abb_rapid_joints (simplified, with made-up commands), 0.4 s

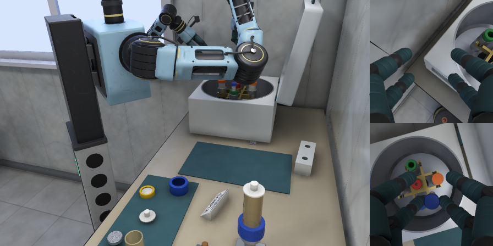R joints 79 27 -51 102 66 -101 123, 537 -65 353, 44 23 -87, 48 -88 1, 34, tips 18 -25 131, 19 25 131, -19 17 133, -19 -16 133. L joints 37 44 -21 137 44 -104 131, 482 199 290, 66 -9 -74, -14 -99 0, 45, tips 19 31 131, 19 -31 132, -19 -31 131, -19 31 131. Torso joints 694. Base. Camera -183 -983 602, 38 81 -45, 89 -45 -5
T_ROB_R: MoveAbsJ [79.1,27.2,-51.0,101.5,66.2,-101.0,123.1], v10, fine, tool0;
T_ROB_R: g_MoveTo 34.0;
T_ROB_R: Set_thumb [18.5,-25.2,131.0];
T_ROB_R: Set_index [18.6,25.0,131.0];
T_ROB_R: Set_middle [-18.6,17.0,132.8];
T_ROB_R: Set_ring [-18.6,-15.9,132.8];
T_ROB_L: MoveAbsJ [37.1,43.6,-21.1,136.6,43.6,-103.7,130.8], v10, fine, tool0;
T_ROB_L: g_MoveTo 45.3;
T_ROB_L: Set_thumb [18.5,30.6,131.3];
T_ROB_L: Set_index [18.6,-30.8,131.6];
T_ROB_L: Set_middle [-18.6,-30.7,131.3];
T_ROB_L: Set_ring [-18.6,30.9,131.2];
Set_torso [694.0];
Set_base [0.0,0.0,0.0];

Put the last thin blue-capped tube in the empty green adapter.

T_ROB_R: MoveAbsJ [79.2,16.7,-55.8,90.0,63.9,-92.4,113.8], v200, fine, tool0;
T_ROB_R: g_MoveTo 33.9;
T_ROB_R: Set_thumb [18.4,-25.1,131.1];
T_ROB_R: Set_index [18.6,24.8,131.0];
T_ROB_R: Set_middle [-18.6,6.5,129.7];
T_ROB_R: Set_ring [-18.6,-5.7,129.6];
T_ROB_L: MoveAbsJ [37.2,43.5,-21.0,136.7,43.8,-103.8,130.8], v10, fine, tool0;
T_ROB_L: g_MoveTo 44.9;
T_ROB_L: Set_thumb [18.5,31.1,131.3];
T_ROB_L: Set_index [18.6,-30.5,131.6];
T_ROB_L: Set_middle [-18.6,-30.6,131.4];
T_ROB_L: Set_ring [-18.6,31.2,131.5];
Set_torso [693.1];
Set_base [0.1,0.0,0.0];
